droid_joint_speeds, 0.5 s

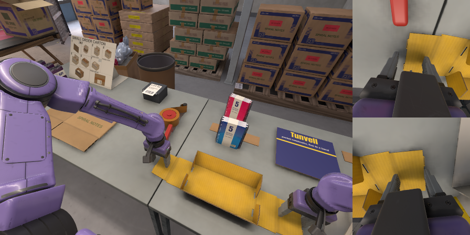R joints 131 34 22 112 -49 -47 55, 457 -230 27, 0 6 -100, 2 -100 -6, 60. L joints 132 44 21 114 -54 -52 56, 449 270 27, 0 -6 -100, 0 -100 6, 59. Torso joints 696. Base. Head 26 43. Camera 125 37 638, 66 32 -68, 44 -90 0

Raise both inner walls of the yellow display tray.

[-0.02, 0.07, -0.03, -0.01, -0.01, 0.03, -0.07, 0.36, -0.07, -0.01, 0.03, -0.03, 0.00, 0.05, -0.03, 0.37, 0.000, 0.000, 0.000, 0.000, 0.00, 0.00]
